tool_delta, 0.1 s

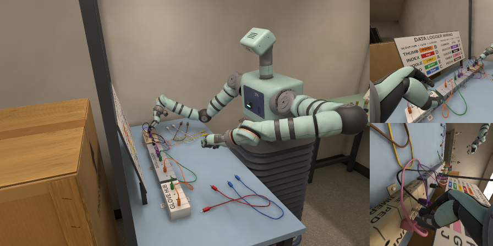R -249 626 1366, -67 70 -25, 30 -5 -95, 2, tips 14 30 104, 14 51 105, 6 38 53. L 72 477 847, -19 77 61, 98 21 4, 17, tips 13 -19 104, 12 -60 105, 5 -36 63. Base. Camera 1535, -2 40 92, 100 5 0

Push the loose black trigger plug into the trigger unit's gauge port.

R502501502500500500498t504530484i505469482m500500500 L500500500t500500500i500500500m500500500
